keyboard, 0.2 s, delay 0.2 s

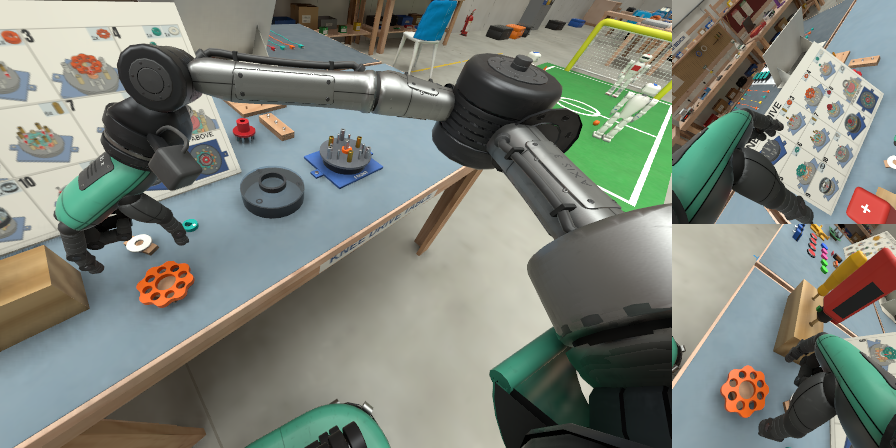R -225 296 184, 0 100 1, -85 0 -53, 55, tips 15 -1 124, 15 95 125, 6 43 74, -10 41 66, -22 39 59. L -410 53 177, -2 98 18, 9 18 -98, 96, tips 15 12 123, 21 -106 124, 4 -106 125, -13 -107 122, -28 -104 102. Base. Head -26 35. Camera 1167, 9 75 65, 99 -12 0

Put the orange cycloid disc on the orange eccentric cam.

B 4 -44 5.1
